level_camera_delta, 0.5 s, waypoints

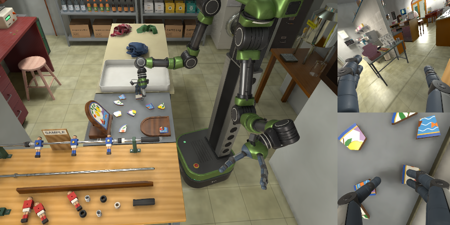R -162 1029 1207, -16 98 -8, -47 -1 88, 53, tips 0 -36 145, 12 34 146, -12 34 147. L 273 664 382, -56 18 -81, -70 42 58, 126, tips 0 75 145, 12 -74 147, -12 -74 147. Base. Camera 1082, 3 70 71, 100 -4 0

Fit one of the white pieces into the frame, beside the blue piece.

R477519539509495482501t500500500i500500500m500500500 L500500500 B500500500
